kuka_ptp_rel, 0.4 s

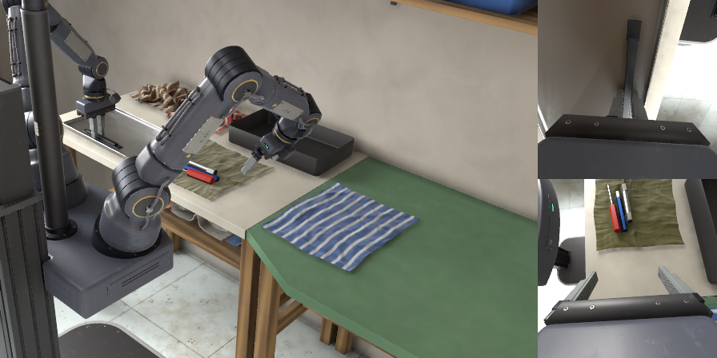R joints 25 22 13 98 9 64 -106, 446 -230 120, 0 54 -84, 100 0 0, 110. L joints 23 20 -1 113 -27 42 -95, 377 372 16, 0 0 -100, -100 0 0, 13. Torso joints 417. Base. Camera -753 -1172 919, 70 53 -49, 63 -77 7

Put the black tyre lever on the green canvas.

L: PTP_REL {A1 -3.56, A2 -5.41, A3 2.01, A4 -0.57, A5 1.86, A6 7.44, A7 2.60}
L: GRIP(0.0)
